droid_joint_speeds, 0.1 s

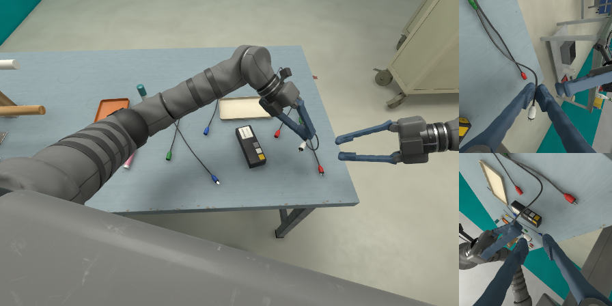R joints 52 68 -66 106 -69 67 29, 458 -194 144, -1 84 -54, -55 -46 -70, 28. L joints 52 19 -55 91 -116 85 9, 496 -105 128, -16 -75 -64, -28 -59 76, 2. Camera 86 17 612, 51 13 -85, 25 -97 0

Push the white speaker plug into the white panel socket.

[-0.82, -0.06, 0.48, 0.02, 0.90, -0.52, -1.75, 0.78, -0.03, -0.04, 0.05, -0.12, 0.10, 0.01, 0.01, 1.00]
